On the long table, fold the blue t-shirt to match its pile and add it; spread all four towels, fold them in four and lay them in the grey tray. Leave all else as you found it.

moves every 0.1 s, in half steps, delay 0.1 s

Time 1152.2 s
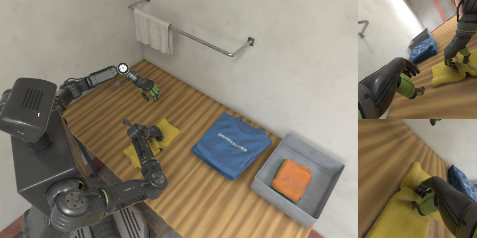C550 R465775445500600501566499575020t516534622i521568625m504569624r488568622l473569609e476720354 L462739490531594485416535542040t514481624i521426625m504426625r487425621l472423609e360714481

Rt501509498i500493499m500496500r500496500l500497500
Rm500497500
Rt501508498i500493499m500497500l500498500
Rt501509497i499492498m500496499r500497499l500498500
Rl500497500
Rt501509497
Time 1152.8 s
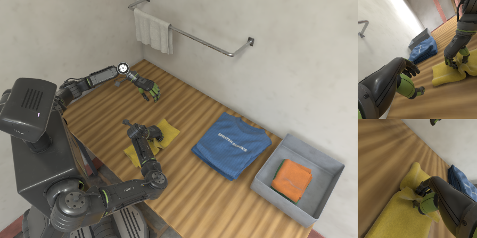C550 R465775445500600501566499575013t515536622i520564624m504564624r487563622l473563609e476720354 L462739490531594485416535541040t514481624i521426625m504426625r487425621l472423609e360714481

Rm500497500r500498500
hold
Ri500493499r500498500
Rt501510497
hold
R499504496i500492498m500497499r500498500l500499500
Rr500497500
Rt501511497m500496499
Rl500499500
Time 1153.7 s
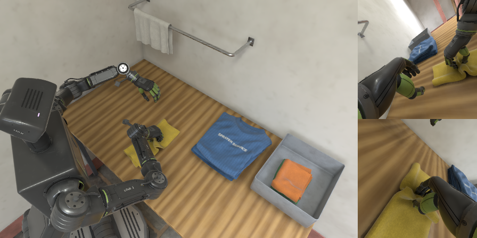C550 R465775445500600501566499575012t515537622i521563625m504563624r487561622l473562609e476720354 L462739490531594485416535542040t514481624i521426625m504426625r487425621l472423609e360714481

Ri500492498
Rr500497499l500499500
Rt501511496l500499500
Ri500491498m500496499
Rt501512496
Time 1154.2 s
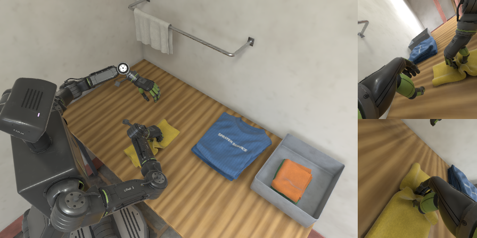C550 R465775445500600501566499575011t515537623i521563625m504562624r487560622l472561609e476720354 L462739490531594485416535542040t514481624i521426625m504426625r487425621l472423609e360714481

R501500494l500499500
R501488494500500500500
R499476496i499491497r501497500l500499500
R499466496502500499500t501513496m500497499
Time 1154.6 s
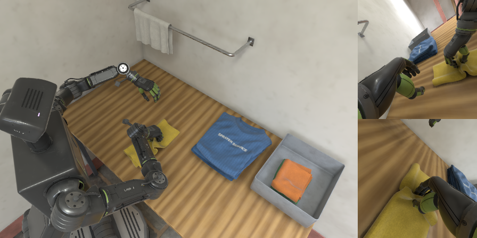C550 R465773445500600500566499575009t516537623i521561625m504561624r487559622l472560609e477719354 L462740490531594485416535541040t514481624i521426625m504426625r487425621l472423609e360714481

R499460496l500499500
R499456496502500499500
R499452498503500498500i500491497m501497499r500498499
R501450497e510476508
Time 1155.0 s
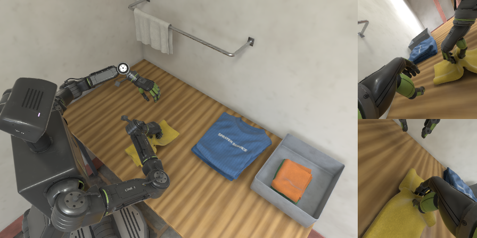C550 R465763445502600502566497575008t516538623i521562625m504561624r488558622l472559609e479716354 L462739490531594485416535541040t514481624i521426625m504426625r487425621l472423609e360714481

R501444497502500496500e512472507
R501440497e510472508
R499438496503500498500e509474506
R501436494507500496500e510474505
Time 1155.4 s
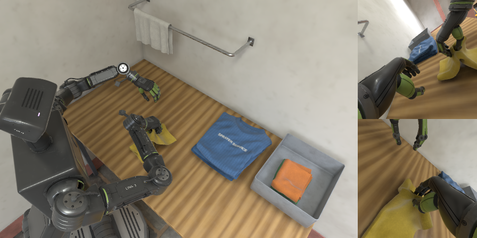C550 R465752445503600504566495575008t516538623i521562625m504561624r487558622l472559609e481710355 L462739490531594485416535542040t514481624i521426625m504426625r487425621l472423609e360714481

R503436493506500494500
R503438493506500494500
R502438496507500496500m500496499
R504442495507500496500
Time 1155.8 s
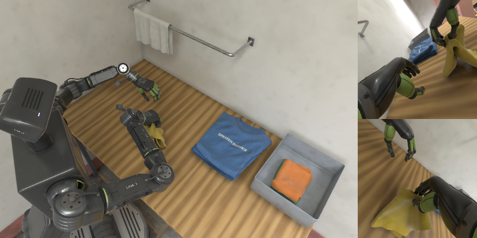C550 R466737445508599509565488575008t516538623i521562625m504561625r487557622l472559609e484705355 L462739490531594485416535542040t514481624i521426625m504426625r487425621l472423609e360714481

R506446494506500494500
R503452493504500495500
R503454493504500495500l500499500e507476503
R504458495505500497500e507474503
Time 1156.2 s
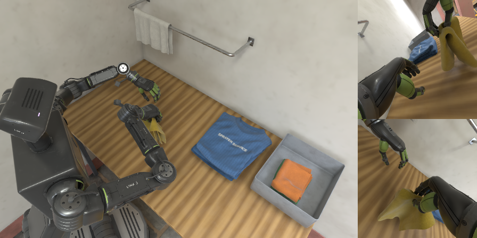C550 R467728444511599512565483574008t516538623i521562625m504561625r487557622l472559609e485701355 L462739490531594485416535542040t514481624i521426625m504426625r487425621l472423609e360714481

R504462495505500497500
R504466495505500497500
R504472495
R502484496
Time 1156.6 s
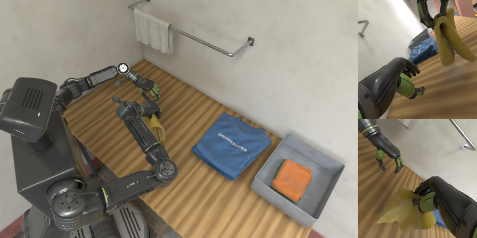C550 R469721444513598515565480574008t516538623i521562625m504561625r487557622l472558609e487697355 L462739490531594485416535541040t514481624i521426625m504426625r487425621l472423609e360714481

hold
R498498497
hold
hold
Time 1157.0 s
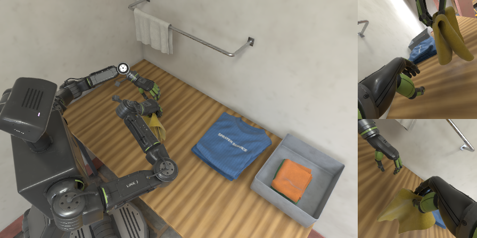C550 R469720444513598515565480574008t516538623i521562625m504561625r487557622l472558609e487697355 L462740490531594485416535541040t514481624i521426625m504426625r487425621l472423609e360714481

hold
hold
hold
hold
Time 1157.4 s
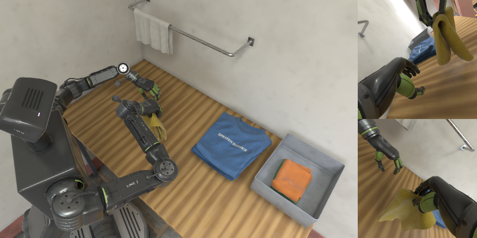C550 R469721444513598515565480574008t516538623i521562625m504561625r487557622l472558609e487697355 L462739490531594485416535541040t514481624i521426625m504426625r487425621l472423609e360714481

hold
hold
hold
hold
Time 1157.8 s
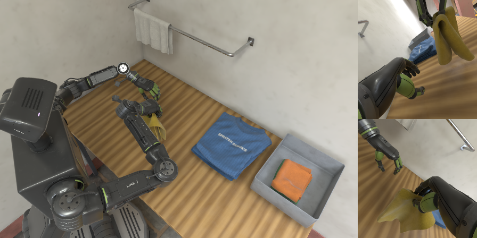C550 R469721444513598515565480574008t516538623i521562625m504561625r487557622l472558609e487697355 L462739490531594485416535541040t514481624i521426625m504426625r487425621l472423609e360714481

hold
R513490487502502496500
R526484478502504496500
R533480474503504498500
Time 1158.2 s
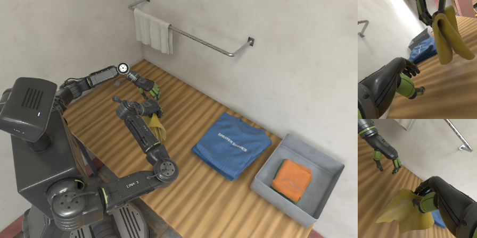C550 R472719441515598516566478572008t516538623i521562625m504561625r487557622l472558609e488696353 L462739490531594485416535541040t514481624i521426625m504426625r487425621l472423609e360714481

R532480472505504497500
R534480471504504495500i499490497
R537480469502506496500
R539478465504506495500
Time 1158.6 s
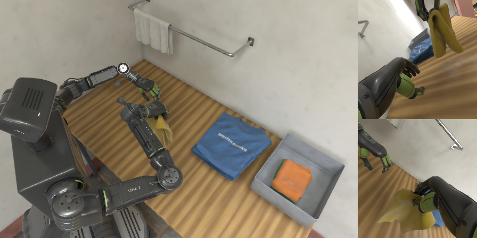C550 R480715435518597518567475569008t515538623i521562625m504561625r487557622l472558609e492696346 L462739490531594485416535542040t514481624i521426625m504426625r487425621l472423609e360714481

R541476464504506495500t501512496e520488461
R544476462504506495500e521484455
R546476458504506495500
R549478454506506494500r500498500
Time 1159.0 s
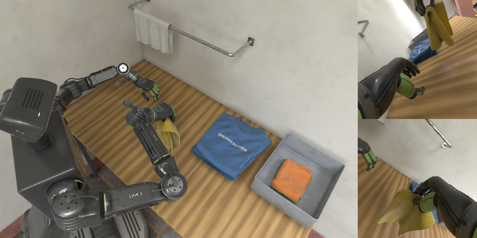C550 R489711428522596520569470566008t515539623i521562626m504561625r487557622l472558609e496693337 L462739490531594485416535542040t514481624i521426625m504426625r487425621l472423609e360714481

R552476452506508494500
R553478449506508494500t502512496
R554478448506508494500
R555480445506508494500
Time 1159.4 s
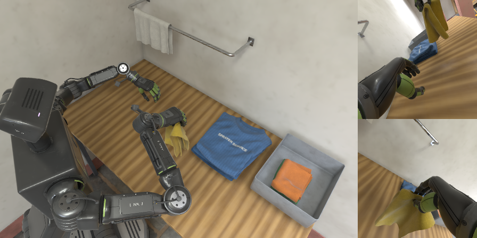C550 R501706418527594522571465561008t515539623i521562626m504561625r487556622l472558609e498693324 L462739490531594485416535541040t514481624i521426625m504426625r487425621l472423609e360714481

R558480443506508494500e507492433
R558482443504508495500
R558482443504508495500
R555484442504508495500m500495498
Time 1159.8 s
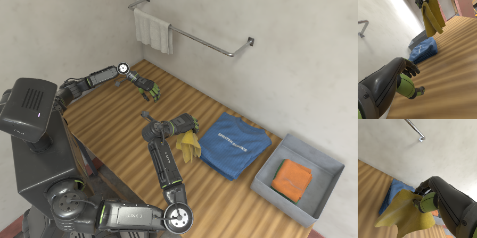C550 R514703406532592524573460555008t515539623i521562626m504561625r487557622l472558609e499692310 L462739490531594485416535541040t514481624i521426625m504426625r487425621l472423609e360714481

R554484441504508495500
R550484441504506495500
R548486442504506495500
R545488444504506495500e488492446
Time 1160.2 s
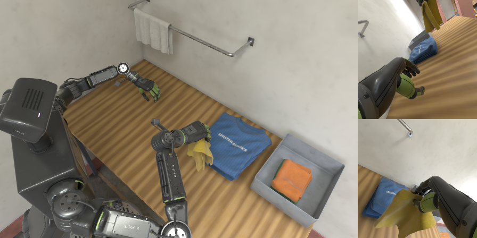C550 R527699393537590524575456550008t514539623i521562626m504561625r487557622l472558609e497692297 L462739490531594485416535541040t514481624i521426625m504426625r487425621l472423609e360714481

R542488447504506495500e488488448
R538490449502506496500
R536492453502506496500
R533492455502506496500
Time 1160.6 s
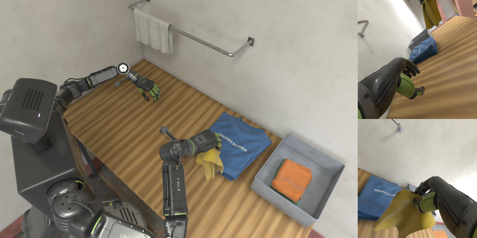C550 R535698382541588524575453546008t514539623i521562626m504561625r487557622l472558609e494690287 L462739490531594485416535541040t514481624i521426625m504426625r487425621l472423609e360714481

R531492456502506496500
R529494460502504496500
R526496464502504496500
R525496465
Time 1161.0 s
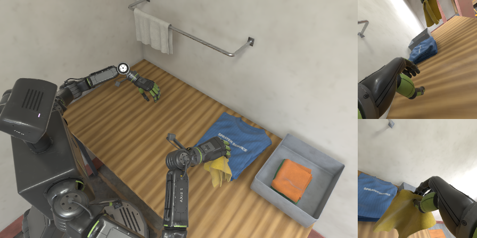C550 R542697374543587524576450543008t514539623i521562626m504561625r487557622l472558609e491690279 L462739490531594485416535542040t514481624i521426625m504426625r487425621l472423609e360714481

R521494467501504497500
R512496478
hold
hold
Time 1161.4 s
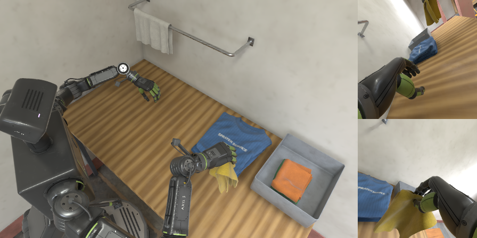C550 R545697370544586524576450542008t514539623i521562626m504561625r487557622l472558609e490689276 L462739489531594485416535542040t514481624i521426625m504426625r487425621l472423609e360714481

hold
R499498498
hold
B502496502
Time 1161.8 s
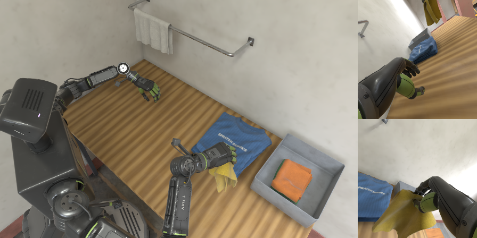C550 R545697370544586524576450542008t514539623i521562626m504561625r487557622l472558609e490689276 L462739490531594485416535541040t514481624i521426625m504426625r487425621l472423609e360714481

B505488507
B509478514
R506502491503500501500 B513468520
B517459524
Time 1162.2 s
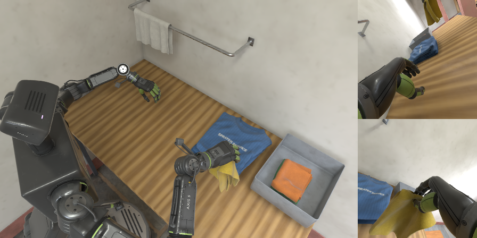C550 R553697371543586526574449545008t514539623i521562626m504561625r487557622l472558609e500690274 L464739486532594486414535537040t514481624i521426625m504426625r487425621l472423609e363714474

B520453529
B523447533
B525442536
B526439537
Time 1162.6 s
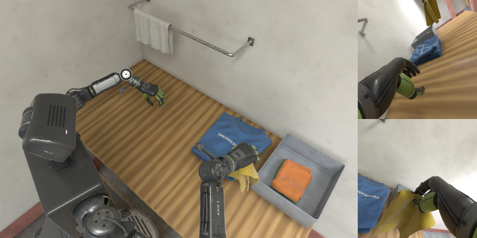C550 R571697372540586531569449552008t515539623i521562626m504561625r487557622l472558609e527690271 L472740478533594490411535529040t514481624i521426625m504426625r487425621l472423609e372714457

B527439538
B527439538
B526441537
B524444534
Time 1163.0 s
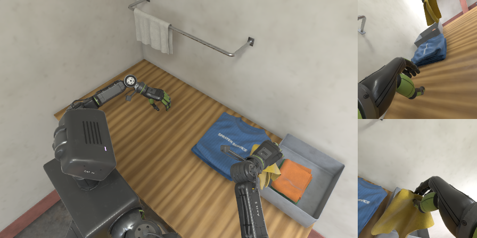C550 R592697376537586535563449559008t515539623i521562626m504561625r487556622l472558609e559690271 L481739470534594494408534518040t514481624i521426625m504426625r487425621l472423609e383714437

B521450531
B518458526
B514466521
B510474516
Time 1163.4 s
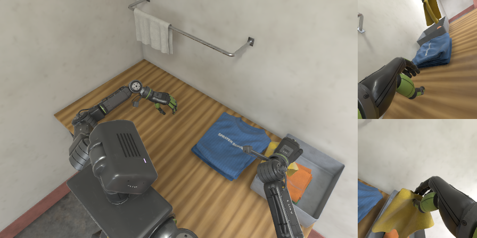C550 R605697379534586537558449563008t516539623i521562626m504561625r487556622l472558609e582690273 L488739465534594496407534512040t514481624i521426625m504426625r487425621l472423609e393714424

B507484510
B503493504
hold
hold
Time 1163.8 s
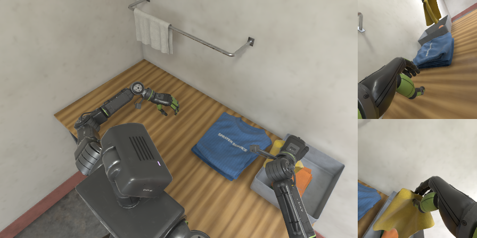C550 R607697381533586538557449565008t516539623i521562626m504561625r487556622l472558609e588690273 L489739464534594496407534510040t514481624i521426625m504426625r487425621l472423609e395714421

hold
hold
hold
hold
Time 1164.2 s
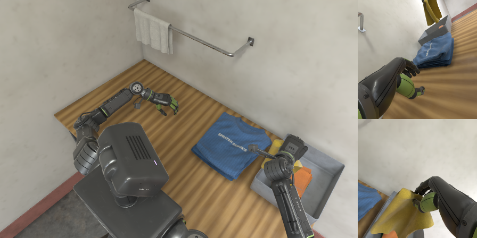C550 R607697380533586538557449565008t516539623i521562626m504561625r487556622l472558609e587690273 L488739464534594496407535510040t514481624i521426625m504426625r487425621l472423609e396714422

hold
hold
hold
hold
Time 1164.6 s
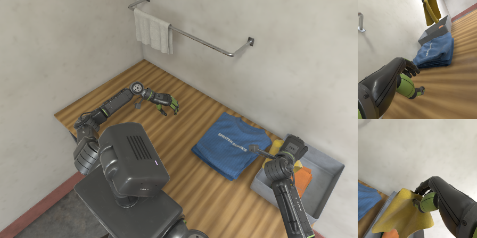C550 R607697381533586538557449565008t516539623i521562626m504561625r487556622l472558609e588690273 L488739464534594496407535510040t514481624i521426625m504426625r487425621l472423609e396714421

hold
hold
hold
hold
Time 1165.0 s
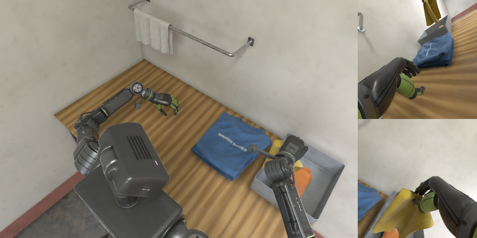C550 R607697381533586538557449565008t516539623i521562626m504561625r487556622l472558609e588690273 L488739464534594496407535510040t514481624i521426625m504426625r487425621l472423609e396714421

hold
hold
hold
hold
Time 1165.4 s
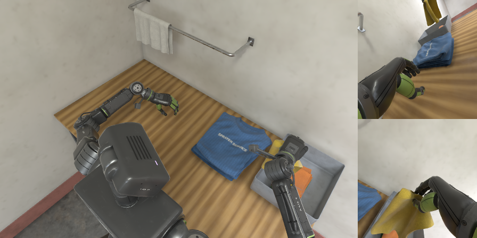C550 R607697381533586538557449565008t516539623i521562626m504561625r487556622l472558609e588690273 L488739464534594496407535510040t514481624i521426625m504426625r487425621l472423609e396714421

hold
hold
hold
hold
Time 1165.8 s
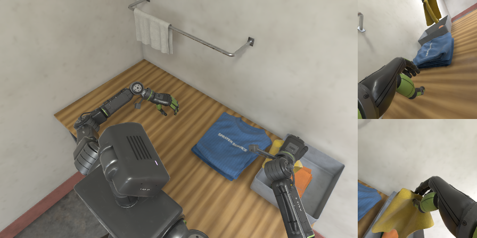C550 R607697381533586538557449565008t516539623i521562626m504561625r487556622l472558609e588690273 L488739464534594496407535510040t514481624i521426625m504426625r487425621l472423609e396714421

hold
hold
hold
hold
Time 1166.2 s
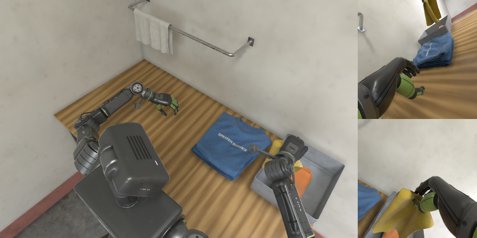C550 R607697381533586538557449565008t516539623i521562626m504561625r487556622l472558609e588690273 L488739464534594496407535510040t514481624i521426625m504426625r487425621l472423609e396714421

hold
hold
hold
R501498497
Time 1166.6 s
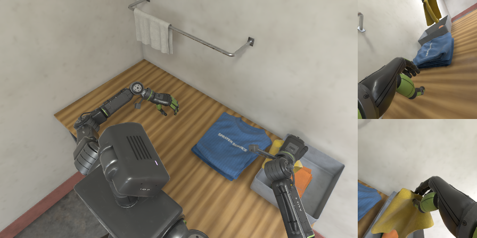C550 R607697381533586538557449565008t516539623i521562626m504561625r487556622l472558609e588690273 L488739464534594496407535510040t514481624i521426625m504426625r487425621l472423609e396714421

R513498498502500499500
R526498500
R532498501502500499500
R533498500503500498500
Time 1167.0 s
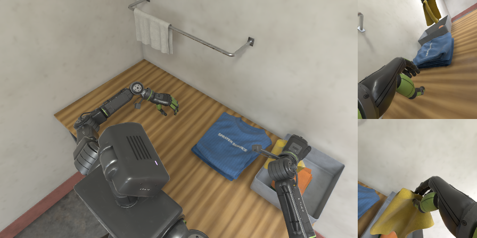C550 R612697381534586539557449564008t516539623i521562626m504561625r487556622l472558609e587690273 L488739464534594496407535510040t514481624i521426625m504426625r487425621l472423609e396714421

R534498501
R534498501502500496500
R534498504502500496500
R537500505503500498500
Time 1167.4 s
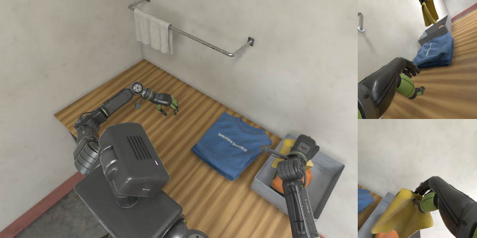C550 R620697382535585540556447564008t516539623i521562626m504561625r487556622l472558609e587690273 L488739464534594496407535510040t514481624i521426625m504426625r487425621l472423609e396714421

R539502505505500497500
R539502505
R540502507503500498500
R540502510505500497500
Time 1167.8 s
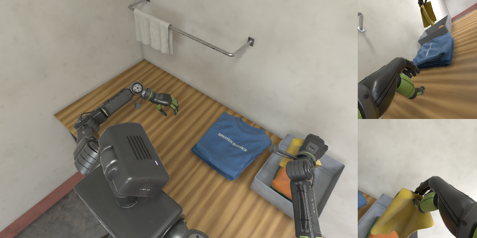C550 R630698384537583542555444562008t516539623i521562626m504561625r487556622l472558609e588691275 L488739464534594496407535510040t514481624i521426625m504426625r487425621l472423609e396714421

R541506511
R542506513504500495500
R540506517504500495500
R536508519505500497500
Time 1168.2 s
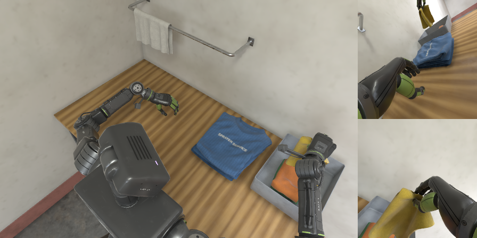C550 R638700387539581544553441561008t516539623i521562626m504561625r487556622l472558609e588693279 L488739464534594496407535510040t514481624i521426625m504426625r487425621l472423609e396714421

R534508523505500497500
R531510525504500495500
R530514531505500497500e501500538
R531518532505500497500e500504543
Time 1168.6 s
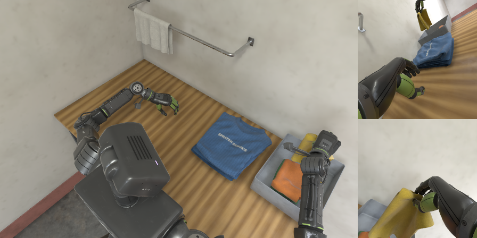C550 R645703393540579547552439559008t516539623i521563626m504561625r487556622l472558609e588694286 L488739464534594496407535510040t514481624i521426625m504426625r487425621l472423609e396714421

R532524534
R529532534503502498500
R521536525503502498500
R514540515502500496500
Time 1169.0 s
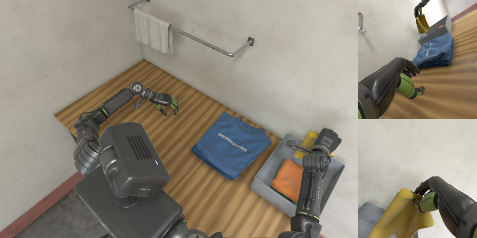C550 R652712401542577548551437558008t516539623i521563626m504561625r487556622l472558609e587697295 L488739464534594496407535510040t514481624i521426625m504426625r487425621l472423609e395714421

R509544506
R505548504502500499500
R501546502
R499538498
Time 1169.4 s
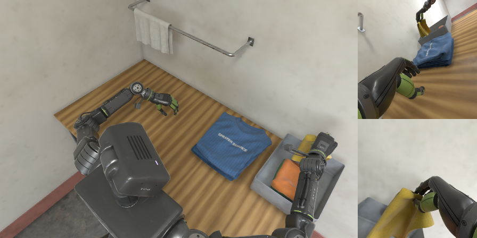C550 R653721402542577548551436558008t516539623i521563626m504561625r487556622l472558609e585702298 L488739464534594496407535510040t514481624i521426625m504426625r487425621l472423609e395714421

R492526491
R485514481
R479506471498500501500
R474506467
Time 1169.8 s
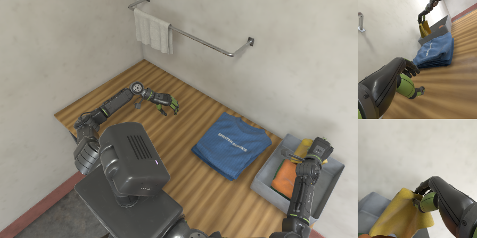C550 R650725399542577548551436558008t516539623i521563626m504561625r487556622l472558609e584706293 L488739464534594496407535510040t514481624i521426625m504426625r487425621l472423609e395714421

R475506469498500504500
R476506475
R480504477498500501500
R480506477497500502500e501498476
